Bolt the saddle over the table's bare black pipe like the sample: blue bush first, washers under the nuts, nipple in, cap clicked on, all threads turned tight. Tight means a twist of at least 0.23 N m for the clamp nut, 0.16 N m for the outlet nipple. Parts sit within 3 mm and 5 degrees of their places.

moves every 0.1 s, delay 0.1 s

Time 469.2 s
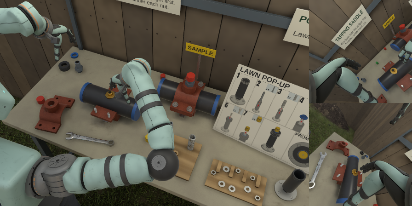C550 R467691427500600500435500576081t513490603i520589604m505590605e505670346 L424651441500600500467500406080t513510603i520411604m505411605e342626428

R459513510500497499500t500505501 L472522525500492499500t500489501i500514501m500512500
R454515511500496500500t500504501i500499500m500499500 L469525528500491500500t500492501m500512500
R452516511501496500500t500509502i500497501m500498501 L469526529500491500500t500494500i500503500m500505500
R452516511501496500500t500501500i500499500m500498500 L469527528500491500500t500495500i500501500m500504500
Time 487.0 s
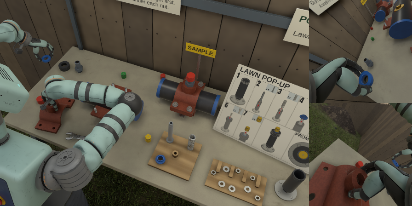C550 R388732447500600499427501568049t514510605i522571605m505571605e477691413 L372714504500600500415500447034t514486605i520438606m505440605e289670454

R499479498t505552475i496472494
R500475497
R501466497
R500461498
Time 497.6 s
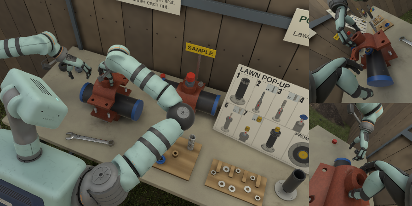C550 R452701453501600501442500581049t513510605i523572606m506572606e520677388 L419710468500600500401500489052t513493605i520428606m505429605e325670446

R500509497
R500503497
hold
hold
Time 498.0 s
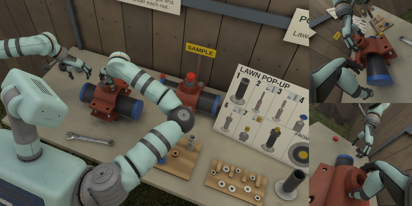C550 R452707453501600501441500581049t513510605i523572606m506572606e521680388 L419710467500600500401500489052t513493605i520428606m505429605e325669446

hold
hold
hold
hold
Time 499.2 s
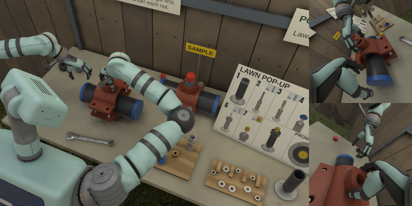C550 R452707453501600501441500581049t513510605i523572606m506572606e521680388 L420710467500600500401500489052t513493605i520428606m505429605e326670446

R500505497500501500500
R500507497
R500506498
R499505497
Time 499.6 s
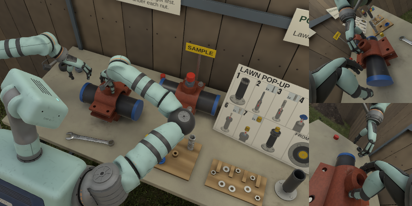C550 R452712453501600501442500582049t513510605i523572606m506572606e521684388 L420710467500600500401500489052t513493605i520428606m505429605e326670446

R499504497
R500501498
R500499498
hold
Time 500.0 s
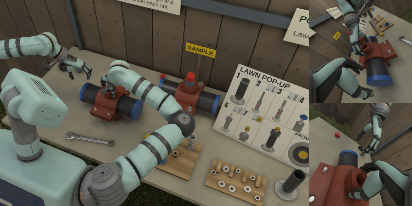C550 R452717453501600501442500582049t513510605i523572606m506572606e522686387 L420710467500600500401500489052t513493605i520428606m505429605e326669446

hold
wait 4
Lt500504500i498495500m499509498
Lt500510500i496489500m499527483
Lt500515499i494485498m500532467
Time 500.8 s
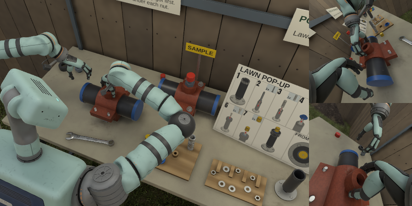C550 R452717453500600501442500582049t513510605i523572606m506572606e522686387 L420710467500600500401500489053t513495605i519425606m505435603e326670446

Lt500513499i495488498m501522464
Lm501508476
hold
Lm500501496
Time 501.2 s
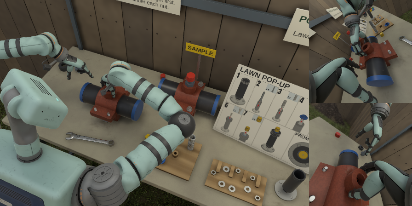C550 R452717453500600501442500582049t513510605i523572606m506572606e522686387 L420710467500600500401500489060t513510603i513411604m505463565e326670446

hold
R499500498t502530493i497485499m499484497 Lt500492500i499506502
Rt500501500i500499500m500499500 Lt500488496i499511499
Rt500499500i500501500m500501500 L500498498t500485490i500511496
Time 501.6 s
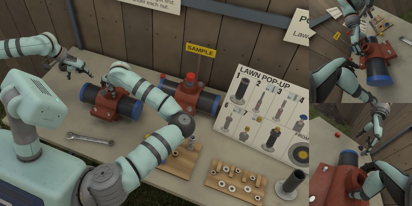C550 R452717453500600501442499582051t512509605i523572606m505573606e522686387 L420710467500600500401500489049t513503603i512417605m505464563e326670446

R500499499t501499500i500501500m501501500 Lt500487488i500511489
Rt501499500i500502500m501502500 Lt500489491i500510488
Rt501499499i500503500m500502500 Lt501492495i501510491
Rt501493499i499508500m500508500 Lt500498498i500505496
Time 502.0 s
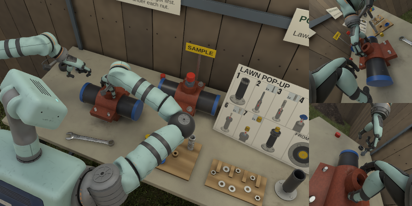C550 R452717453500600501442500582056t513506605i523575606m506575606e522687388 L420710467500600500401500489027t513487591i513432592m505464563e326670447

Rt500488499i498512500m500512500 Lt500497499i500502499
Rm500511500 Li500501500
Rt500495500m500505499 Lt500496499i500503499m500500498
Rt500500501i499500500m500500499 Lt500501500i500501500m500500499
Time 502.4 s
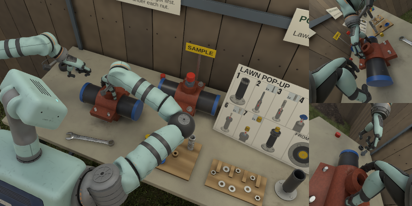C550 R452717453500600501442500582079t513495604i521587605m506587606e522687388 L420710467500600500401500489022t513485590i513435591m505464562e326670447

Ri499498500m500497499 Lt500499500i500503500
Ri499496500m500496500 Lt500501500i500501500m500500501
Rt500501500i500496500m500496500 Li500502500
Li500499500
Ri500499500
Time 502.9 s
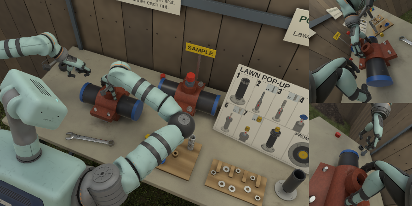C550 R452717453501600501442500582072t513497605i520582605m505582605e522687388 L420710467500600500401500489022t513485590i514437591m505464562e326670447

R500496499 L500494493i500499500
R500491499 L500487484
R500485498 L501484478501499500500
R500481498 L501484479
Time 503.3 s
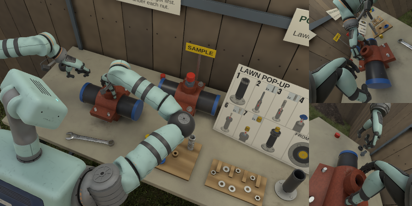C550 R452714453501600501442500582072t513497605i520581605m505582605e522685388 L420706462500600501401500488022t513485590i514436591m505464562e325667445

R502477497 L501488485
R506473495 L500494493
R513474489
R522478481
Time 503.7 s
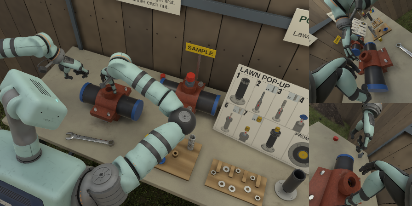C550 R454705451501600501442500582072t513497605i520581605m505582605e522680387 L420703458500600501401500488022t513485590i514436591m505464562e325666445

R528484476500499501500
R530491475499498501500
R528496477
R524498480499499500500
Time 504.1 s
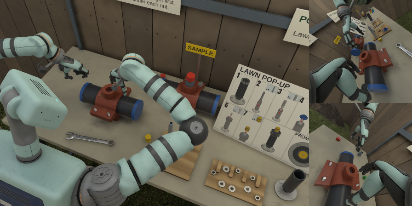C550 R468700441500600501441499581072t513497605i520581605m505582605e532677373 L420703458500600501401500488022t513485590i514436591m505464562e325666445

R520499483499499500500
R517499486
R512499490
R505499494
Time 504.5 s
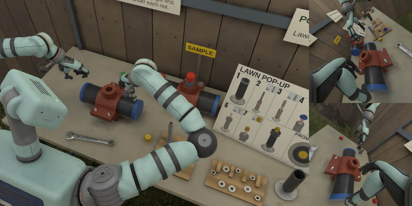C550 R475700435499600500440499580072t513497605i520581605m505582605e536677364 L420703458500600501401500488022t513485590i514436591m505464562e325666445

hold
R499498499500499500500
hold
hold
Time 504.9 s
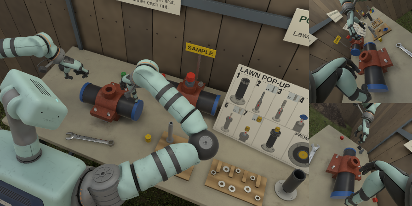C550 R475700435499600500439500580072t513497605i520581605m505582605e536677364 L420703458500600501401500488022t513485590i514436591m505464562e325666445

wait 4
L500499500
hold
hold
hold
B500498500
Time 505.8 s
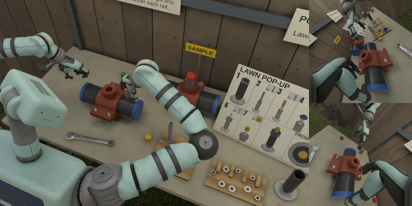C550 R475700435499600500439500580072t513497605i520581605m505582605e536677364 L420703458500600501401500488022t513485590i514436591m505464562e325666445

B499493500
R500499499 B497487500
R502499498500500500500 B496480500
B495472499
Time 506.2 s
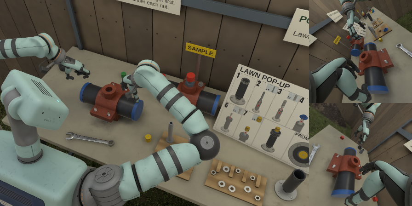C550 R478700433500600500439500580072t513497605i520581605m505582605e541677361 L423704457500600500401500488022t513485590i514436591m505464562e330666442

R502498497 L502498497500500500500 B493465499
B492460499
B491455500
B490449500
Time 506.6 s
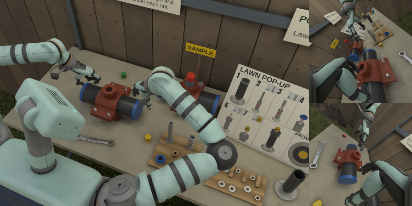C550 R492700423500600500440500580072t513497605i520581605m505582605e555677351 L438703447500600500401500488022t513485590i514436591m505464562e344666432

B489444499
R502499498 B488440499
B488438499
B487434499
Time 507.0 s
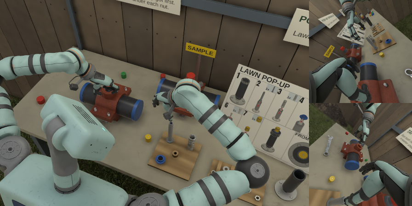C550 R514700409500600500440500580072t513497605i520581605m505582605e577677336 L459704433500600500401500488022t513485590i514436591m505464562e367666418

B487432499
B487431499
B486430499
B486430499
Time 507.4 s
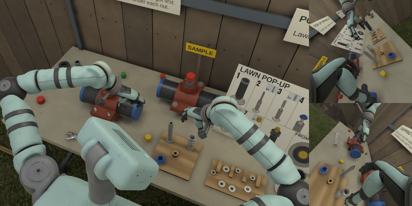C550 R540700392500600500440500580072t513497605i520581605m505582605e603677318 L485703415500600500401500488022t513485590i514436591m505464562e393666400

L500498498 B487432499
B487433499
B487435499
B488438499
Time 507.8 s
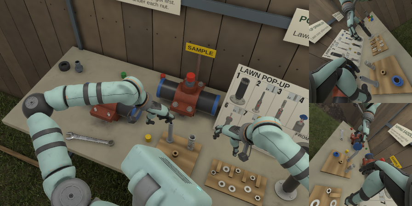C550 R565700374499600500440500580072t513497605i520581605m505582605e628677301 L511703398500600500401500489022t513485590i514436591m505464562e418666384

B489442499
B490446499
B490451499
B491457499
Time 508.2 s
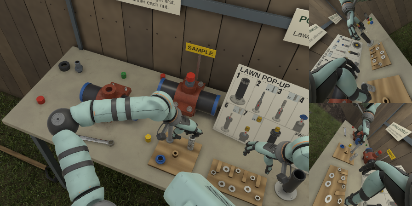C550 R588700359499600500440500580072t513497605i520581605m505582605e648677286 L533704383500600500401500489022t513485590i514436591m505464562e439666370

B493463500
B494469500
B495476500
B497483499
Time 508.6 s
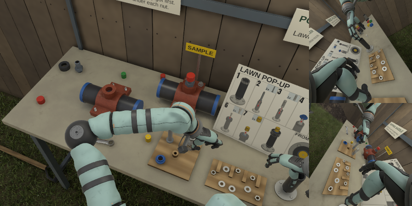C550 R600700350499600500440500580072t513497605i520581605m505582605e660677278 L545703374500600500401500489022t513485590i514436591m505464562e450666362

B498489500
hold
hold
hold
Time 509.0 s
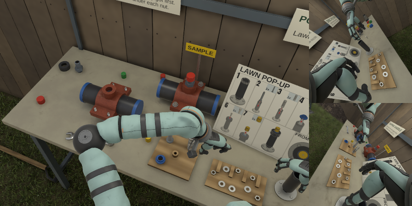C550 R603700348499600500441500580072t513497605i520581605m505582605e663677276 L549703372500600500401500489022t513485590i514436591m505464562e453666360

hold
hold
hold
hold
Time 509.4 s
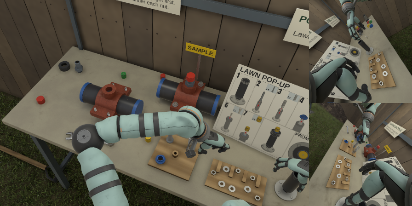C550 R603700348500600500441500580072t513497605i520581605m505582605e663677276 L548703372500600500401500489022t513485590i514436591m505464562e453666360

hold
hold
hold
hold
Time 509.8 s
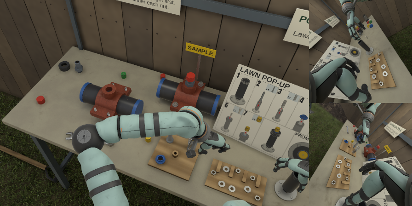C550 R603700348500600500441500580072t513497605i520581605m505582605e663677276 L548703372500600500401500489022t513485590i514436591m505464562e453666360

Ri500501500m500499500
Rt500498500i498503500m499488498
Rt500495499i496505499m499466486
Rt500494499i494506499m499461470
Rt500494499i495504499m500471461
Ri498502499m500487473
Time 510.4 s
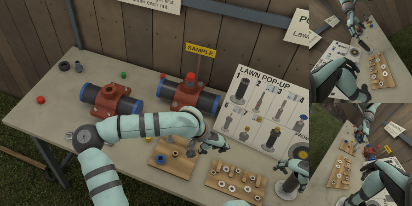C550 R603700348500600500441500580061t513492604i515588604m504543583e663677276 L548703372500600500401500489022t513485590i514436591m505464562e453666360

Ri498500500m501497487
Ri499500500m501499496
hold
R497504501500505500500t500505501i500494501m500500499 L502505497
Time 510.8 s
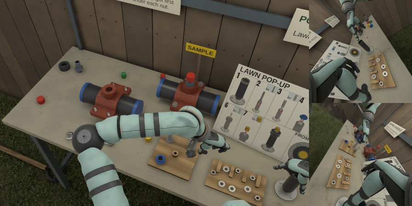C550 R603700348500600500441500580061t513489603i513588604m505537563e663677276 L548703372500600500401500489022t513485590i514436591m505464562e453666360

R492515504500513500500t500509500i500488496 L508518494
R488524506500520500500t500512495i500489493 L513529491
R485530508500525500500t500513489i500489487 L516536490500499500500
R484533509501528500500t500512488i500490490 L516538489
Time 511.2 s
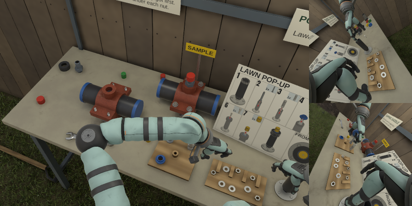C550 R599708350499600499460500592042t513501602i513575599m505537562e661678280 L553713370500600500401500489022t513485590i514436591m505464562e457670364

R483534509501529500500t500511491i500490494 L515536489
R483533509500528500500t500503499i500498500 L514531490
R484531509500527499500t501513497i502488496m500500498 L512528491
R485528508501525499500t500504498i500498499m501500500 L510524493
